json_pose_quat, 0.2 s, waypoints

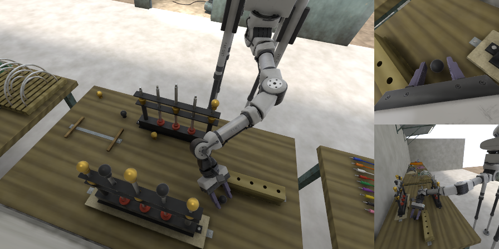R 960 27 846, 40 59 -70, 83 -56 0, 51. Base. Camera 1213 -74 1556, -61 -15 -78, -31 95 5
{"arm": {"position": [0.960, 0.027, 0.846], "rotation": [0.180, -0.813, -0.433, -0.344], "gripper": 0.051}, "base": [0.000, 0.000, 0.000]}

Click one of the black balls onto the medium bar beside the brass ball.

{"arm": {"position": [0.961, 0.028, 0.844], "gripper": 0.011}}
